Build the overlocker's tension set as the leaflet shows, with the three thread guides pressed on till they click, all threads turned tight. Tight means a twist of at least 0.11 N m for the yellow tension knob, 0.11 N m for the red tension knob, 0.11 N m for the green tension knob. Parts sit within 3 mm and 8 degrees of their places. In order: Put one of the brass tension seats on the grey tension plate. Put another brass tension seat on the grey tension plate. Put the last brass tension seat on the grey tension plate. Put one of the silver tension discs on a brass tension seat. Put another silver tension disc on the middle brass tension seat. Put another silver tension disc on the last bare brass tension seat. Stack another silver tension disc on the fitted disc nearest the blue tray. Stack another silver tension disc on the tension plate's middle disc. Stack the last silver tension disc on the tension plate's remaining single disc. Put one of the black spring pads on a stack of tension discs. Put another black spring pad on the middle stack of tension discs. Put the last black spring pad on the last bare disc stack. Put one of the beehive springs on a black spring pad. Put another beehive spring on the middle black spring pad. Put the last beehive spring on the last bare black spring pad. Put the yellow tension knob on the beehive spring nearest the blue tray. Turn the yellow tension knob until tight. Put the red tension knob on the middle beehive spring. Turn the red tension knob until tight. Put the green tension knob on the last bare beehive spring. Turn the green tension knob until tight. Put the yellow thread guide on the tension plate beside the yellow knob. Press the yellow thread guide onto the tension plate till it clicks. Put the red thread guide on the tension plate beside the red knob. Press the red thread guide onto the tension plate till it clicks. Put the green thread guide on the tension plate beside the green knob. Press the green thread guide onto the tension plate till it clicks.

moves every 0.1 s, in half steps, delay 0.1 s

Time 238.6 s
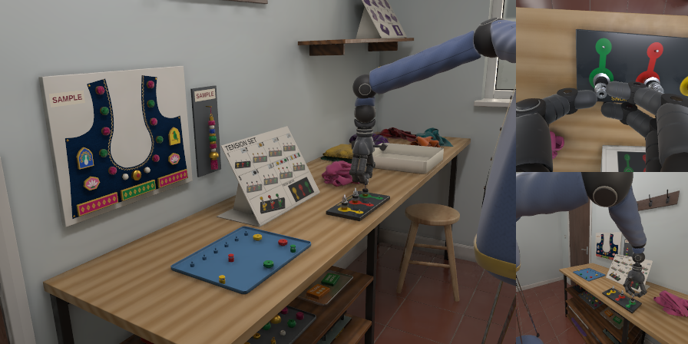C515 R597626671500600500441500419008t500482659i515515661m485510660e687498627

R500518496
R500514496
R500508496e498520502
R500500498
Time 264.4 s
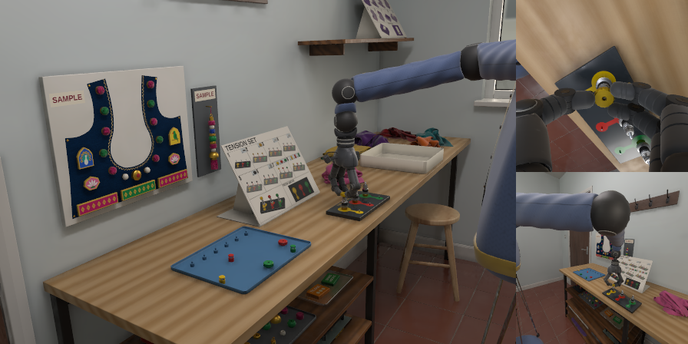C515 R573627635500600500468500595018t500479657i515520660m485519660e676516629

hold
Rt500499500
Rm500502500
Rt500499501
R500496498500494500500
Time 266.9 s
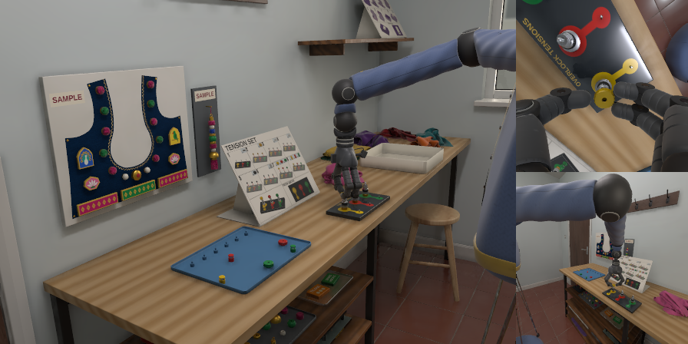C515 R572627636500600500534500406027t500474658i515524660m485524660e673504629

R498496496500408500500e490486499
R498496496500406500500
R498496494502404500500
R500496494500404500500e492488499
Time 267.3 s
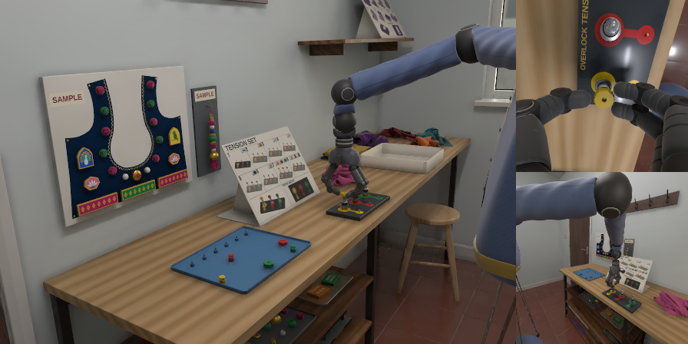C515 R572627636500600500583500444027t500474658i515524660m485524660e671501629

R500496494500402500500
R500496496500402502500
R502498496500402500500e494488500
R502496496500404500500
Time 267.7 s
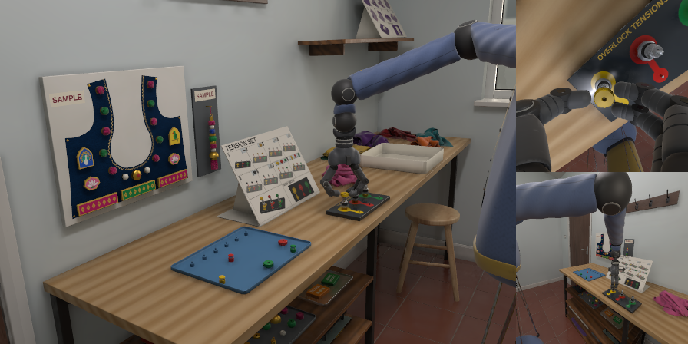C515 R571627635500600500599500515027t500474658i515524660m485524660e671499629

R500496494500404500500
R502498494500402500500e492488499
R502496496500414500500
R500494496500452500500
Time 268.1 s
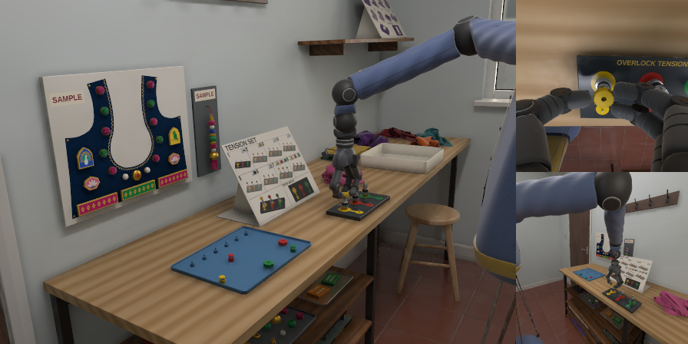C515 R572627634500600500555500583027t500474658i515524660m485524660e669495629

hold
hold
Rt500502500i500498500m500498500
Rt500505500i500495500m500495500
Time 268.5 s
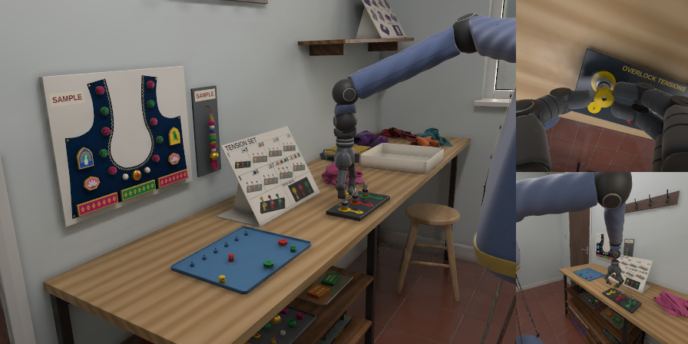C515 R572627634500600500536500593027t500474658i515524660m485524660e669494628

Rt500505500m500495500
Rt500504500i500495500m500495500
Rt500499500i500499500m500495500
Rt500499499i500499499m500499499
Rt500502498i500498498m500498498
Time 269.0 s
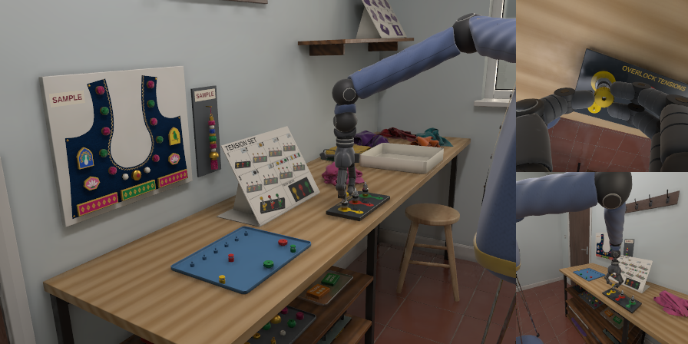C515 R572627634500600500536500593018t500479659i515520660m485519661e669494628

Rt500504498i500496498m500497498
Rt500502499i500497499m500498499
R500496498500528500500t500502499i500496499m500497499
R498496498500566500500e502510500
R498498498500588500500t500503499m500496499
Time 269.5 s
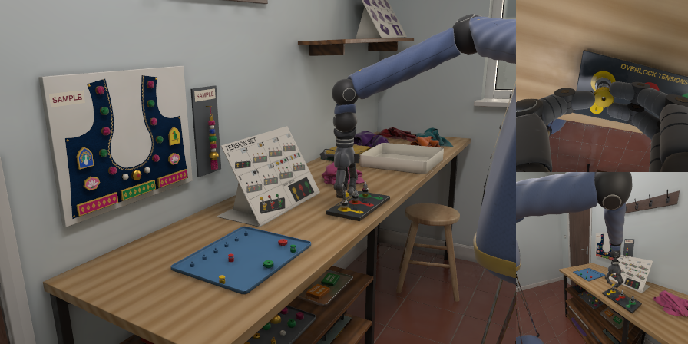C515 R572627634500600500551500586017t500479657i515518660m485518660e669494629

R498496498502596500500
R498496500502598500500t500504499i500496498m500496498
R500498500500598500500e502516502
R500498500500598500500t500504499i500495498m500495498
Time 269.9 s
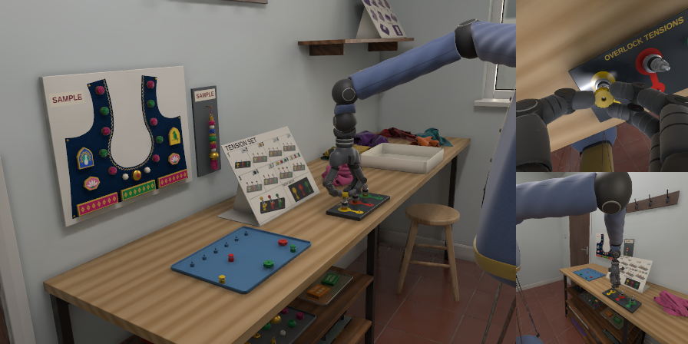C515 R572627635500600500595500531016t500480657i515518660m485518660e670498629

R500498500500598500500
R500498500500598500500
R502498500500596498500e502514502
R502498500500596498500
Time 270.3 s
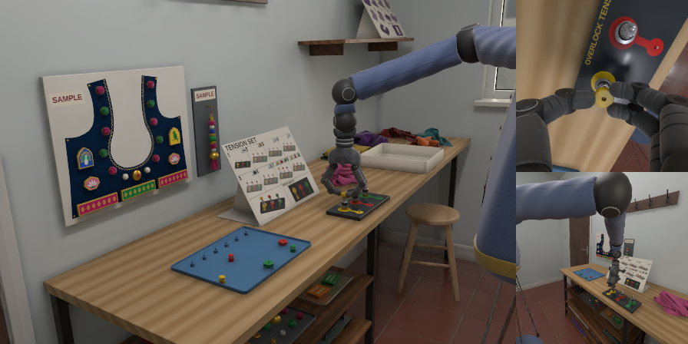C515 R572627635500600500591500458015t500480658i515518660m485518660e672502629

R502498500502594500500
R502498500502594500500e504516498
R504498500500594500500
R504498500500594500500
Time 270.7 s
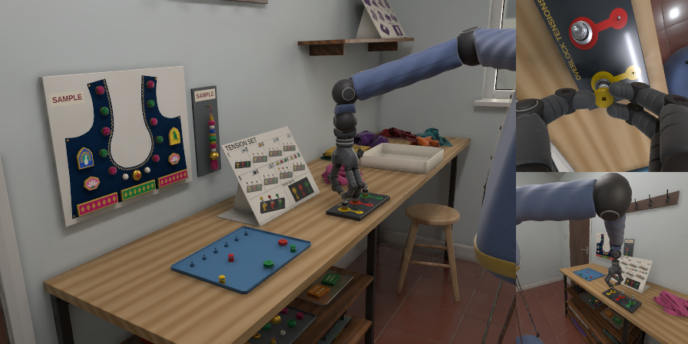C515 R572627636500600500548500412015t500480658i515518660m485518660e673504629

R504498498500594498500e502512502
R504498498500594498500
R502500498500594500500
R504498498500594500500e508516501
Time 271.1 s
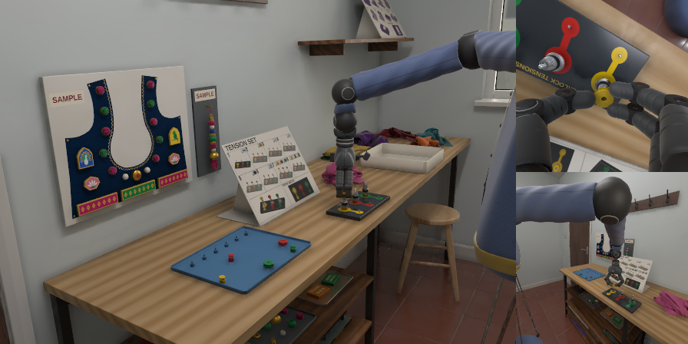C515 R572627636500600500479500402015t500480658i515518660m485518660e674506629

R504498496500592500500
R504498496500592500500
R504498496500594500500
R502498496500594500500e502508500
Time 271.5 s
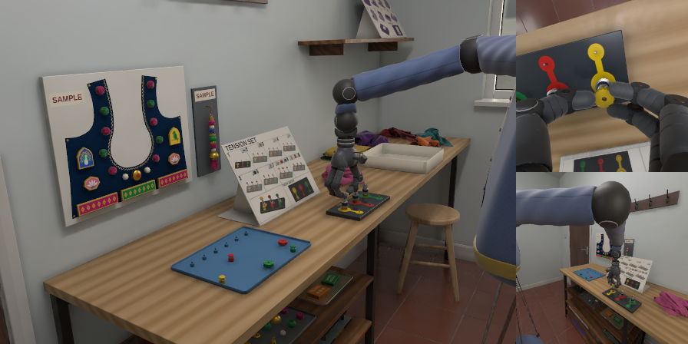C515 R573627636500600500415500447015t500480658i515518660m485518660e675510629

R502498496500594500500
R502498494500594500500
R502498494500594500500e502512500
R502498496500594500500
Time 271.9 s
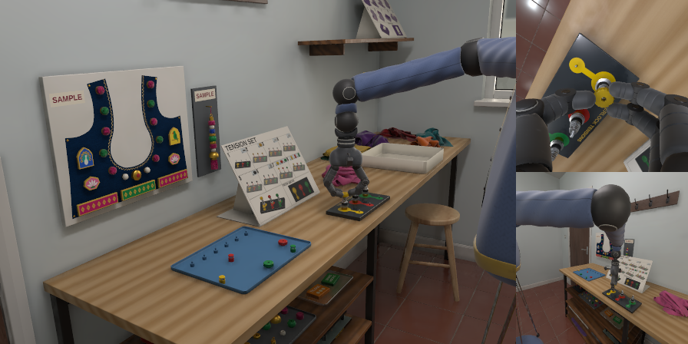C515 R573627635500600500401500516015t500480658i515518660m485518660e676512629

R500498496500594500500
R500500496500592500500e500512500
R500498496500592500500
R500498496500592500500
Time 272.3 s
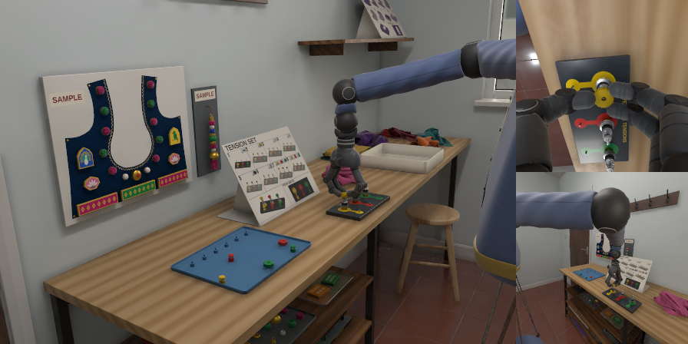C515 R573627635500600500436500577015t500480658i515518660m485518660e676514629

R500500496500562500500
R500498496500524500500
hold
hold
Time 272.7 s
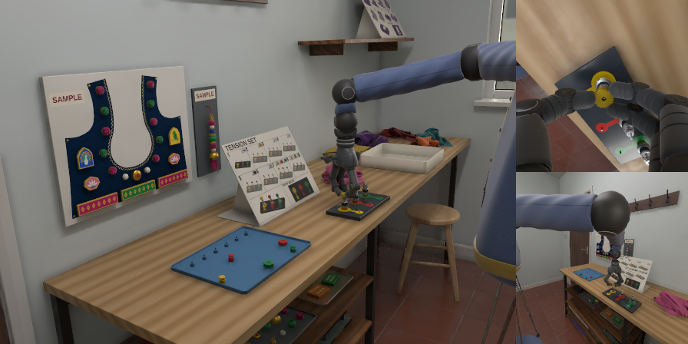C515 R573627635500600500469500595015t500480658i515518660m485518660e676516629

Rt500502499i500497499m500497499
Rt500501500i500499500m500499500
Rt500499500i500501500m500501500
Rt500497500i500503500m500503500
Rt500496500i500504500m500504500
Rt500496500i500504500m500504500
Rt500498500
R500496498i500502500m500502500
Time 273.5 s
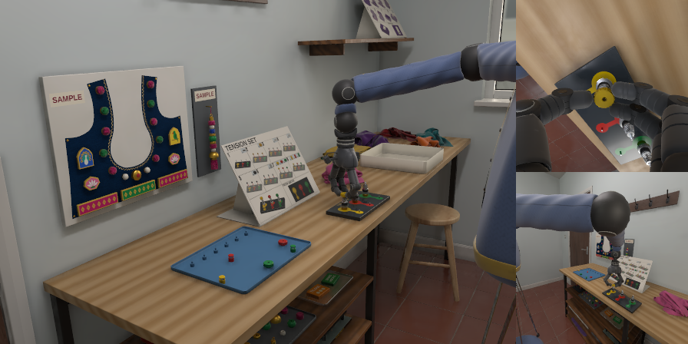C515 R573627635500600500468500595023t500476658i515522660m485522660e676516629

hold
hold
R500496498502484500500t500499501e498496500
R502496498502448500500
R502496498500420500500
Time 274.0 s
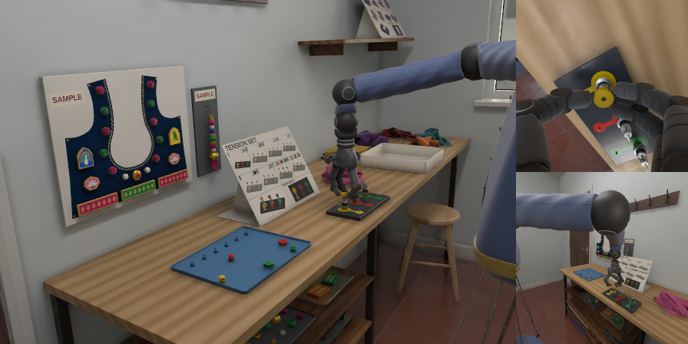C515 R573627635500600500458500591027t500475658i515524660m485524660e676515629

R502498498500408500500e500492500
R502496498500406500500
R502496498500406500500
R500496500500406500500e494490502
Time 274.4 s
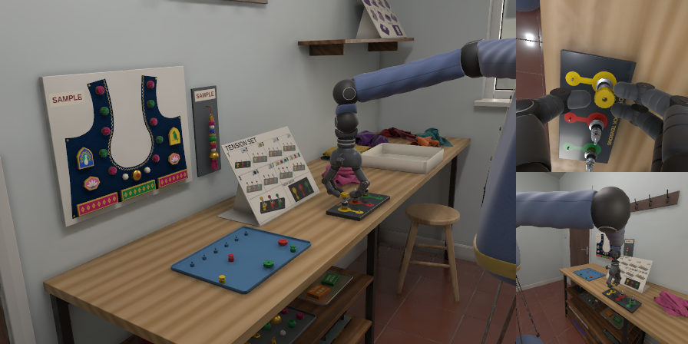C515 R573627635500600500410500543027t500474659i515524660m485524660e676513629

R502498500500406500500
R500496500500408500500
R500496500500408500500e496494502
R500496500500406500500
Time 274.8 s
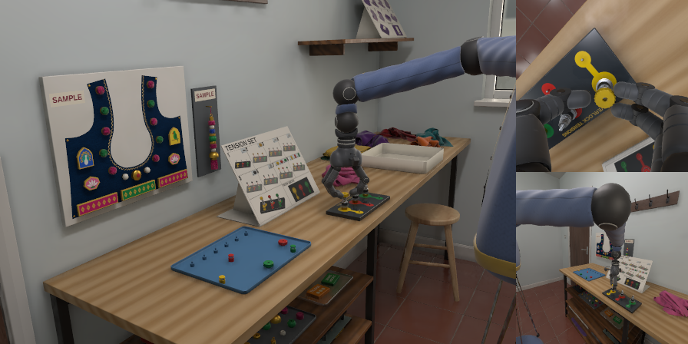C515 R573627636500600500404500474027t500474659i515524660m485524660e676511629

R498496498500406500500e494488502
R498498498500406500500
R498496498500406500500
R500496498500406500500e492492499
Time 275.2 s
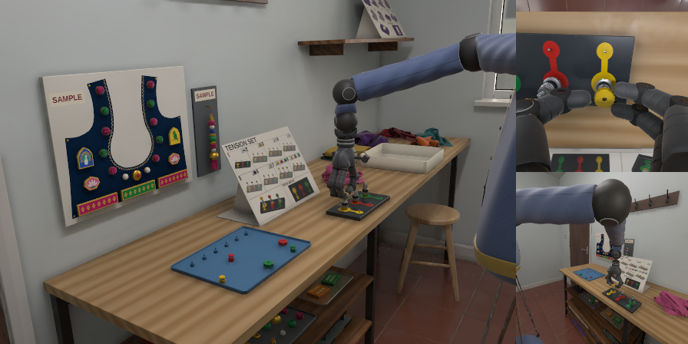C515 R573627636500600500445500417027t500474659i515524660m485524660e675508629

R498496498500408500500
R496496498500408500500
R496496498500406500500e494488502
R498496496500406500500
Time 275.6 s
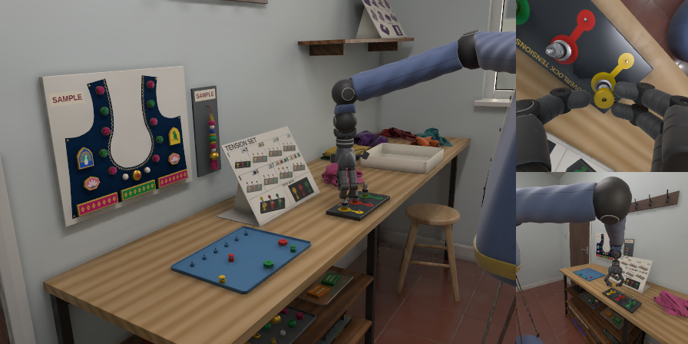C515 R572627636500600500513500401027t500474659i515524660m485524660e673506629

R500496496500406500500
R498498496500406502500e498490500
R498496496500408502500
R498496496500406500500
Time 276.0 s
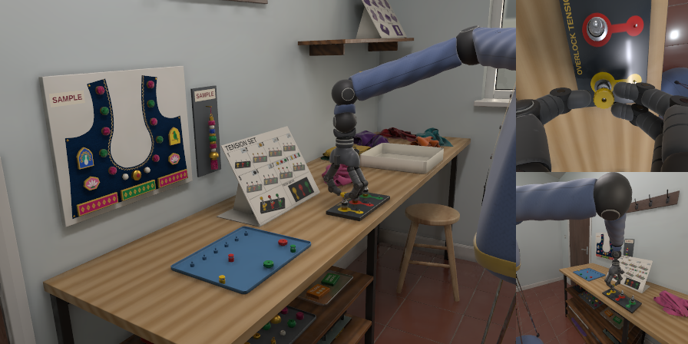C515 R572627636500600500575500434027t500474659i515524660m485524660e672503629

R500496496500404500500e492488499
R498496494500402500500
R500496494500402500500
R500496496500402500500e494486500
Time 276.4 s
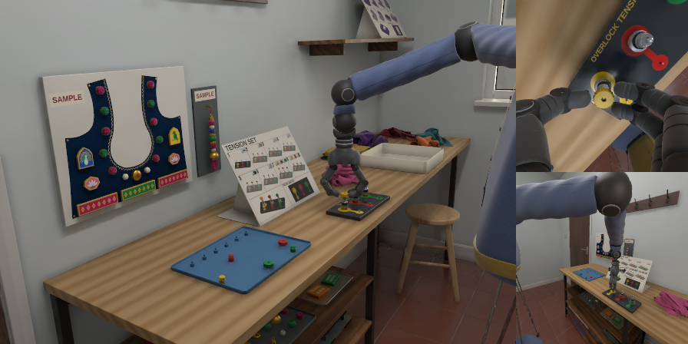C515 R571627635500600500600500502027t500474659i515524660m485524660e671500629

R502498494500404500500
R502496494500404502500
R502496496500402502500e496482498
R502496496500402500500
